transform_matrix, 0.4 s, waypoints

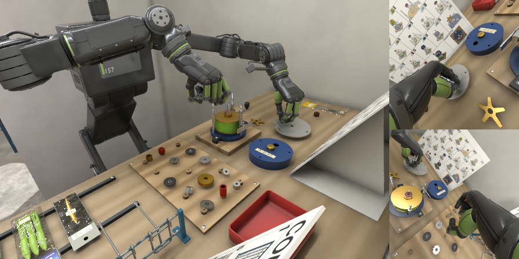R 533 25 174, 0 1 -100, 91 42 0, 16, tips 17 25 106, 17 69 108, 6 43 74, -10 40 66, -21 39 59. L 589 325 42, -1 1 -100, -96 28 1, 0, tips 15 -40 124, 24 -53 125, 6 -57 126, -10 -40 58, -21 -40 53. Base. Camera 920 -343 408, -67 55 -49, 66 75 -7
right matrix: -0.423 0.906 0.001 0.533 0.906 0.423 0.009 0.025 0.007 0.005 -1.000 0.174; gripper: 0.016; thumb: 0.017 0.025 0.106; index: 0.017 0.069 0.108; middle: 0.006 0.043 0.074; ring: -0.010 0.040 0.066; little: -0.021 0.039 0.059
left matrix: -0.275 -0.961 -0.011 0.589 -0.961 0.275 0.006 0.325 -0.003 0.013 -1.000 0.042; gripper: 0.000; thumb: 0.015 -0.040 0.124; index: 0.024 -0.053 0.125; middle: 0.006 -0.057 0.126; ring: -0.010 -0.040 0.058; little: -0.021 -0.040 0.053
base: 0.000 0.000 0.000

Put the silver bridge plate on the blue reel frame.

right matrix: -0.423 0.906 0.001 0.532 0.906 0.423 0.009 0.025 0.008 0.005 -1.000 0.174; index: 0.018 0.069 0.108; middle: 0.006 0.044 0.074; ring: -0.010 0.040 0.065
left matrix: -0.275 -0.961 -0.011 0.588 -0.961 0.275 0.007 0.324 -0.004 0.012 -1.000 0.047; thumb: 0.016 -0.047 0.122; index: 0.023 -0.050 0.124; middle: 0.006 -0.051 0.123; ring: -0.011 -0.042 0.056; little: -0.021 -0.042 0.051
